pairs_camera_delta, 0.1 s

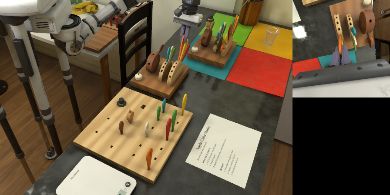R 165 -255 1209, -12 84 54, -88 -34 34, 5. Base. Camera 844, 2 -73 -68

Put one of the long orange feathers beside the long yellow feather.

position x=-1 y=+5 z=+2 grip=-5 | base forward=+0 left=+0 turn_left=+0.0
